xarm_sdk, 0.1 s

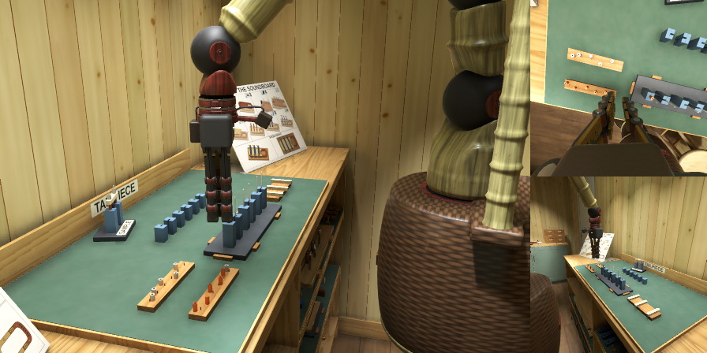R 430 343 139, 1 -1 -100, 43 -90 1, 15. Camera 15 1031 444, 41 -87 -29, -90 -43 0
arm.set_servo_cartesian([429.9, 343.2, 139.1, 179.6, -0.2, 25.4])
arm.set_gripper_position(98)

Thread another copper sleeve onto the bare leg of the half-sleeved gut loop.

arm.set_servo_cartesian([416.2, 374.5, 101.9, 180.0, -0.3, 32.9])
